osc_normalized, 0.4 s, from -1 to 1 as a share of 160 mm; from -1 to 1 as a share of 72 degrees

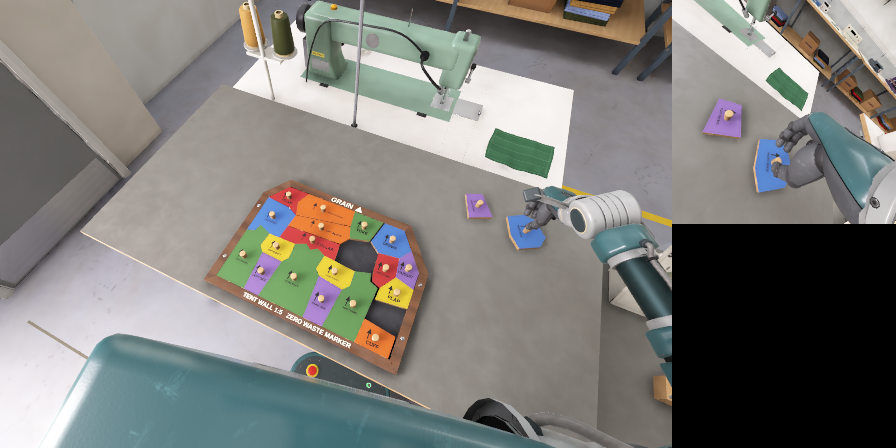R 554 -372 72, -1 1 -100, 98 -20 -1, 22, tips 15 28 124, 24 65 126, 6 65 125, -10 40 66, -21 39 60. Base. Head 13 62. Camera 115 9 694, 46 11 -88, 22 -97 0

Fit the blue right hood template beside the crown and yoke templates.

[0.004, -0.099, -0.060, -0.003, 0.000, -0.031, 0.55, 0.000, 0.000, 0.000, 0.000, 0.000, 0.000, 0.000, 0.000, 0.000, 0.000, 0.000, 0.000, 0.000, 0.000, 0.000, 0.000, 0.000, 0.000, 0.000, 0.000]
